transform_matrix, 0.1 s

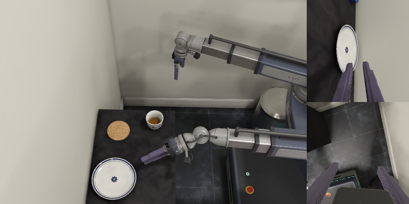R 629 -384 787, 1 0 -100, -37 -93 0, 80. L 778 204 953, 89 33 -30, 28 10 95, 19. Camera 722 825 2270, 2 -56 -83, -100 -3 -1
right matrix: 0.927 -0.374 0.006 0.629 -0.374 -0.927 -0.002 -0.384 0.006 0.000 -1.000 0.787; gripper: 0.080
left matrix: -0.344 0.285 0.895 0.778 0.939 0.104 0.328 0.204 0.000 0.953 -0.303 0.953; gripper: 0.019

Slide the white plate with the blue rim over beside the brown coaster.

right matrix: 0.927 -0.374 0.007 0.629 -0.374 -0.927 -0.002 -0.384 0.007 0.000 -1.000 0.760
left matrix: -0.344 0.274 0.898 0.778 0.939 0.100 0.329 0.205 0.001 0.956 -0.292 0.929
